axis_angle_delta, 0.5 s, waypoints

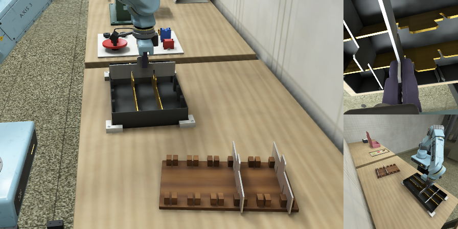R 495 446 108, 0 0 -100, 2 -100 0, 2. Base. Camera 418 -812 635, 11 86 -49, 99 -13 1

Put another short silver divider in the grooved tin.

position: 0.0 0.1 -3.8; gripper: 0.0
base: 0.0 0.0 0.0
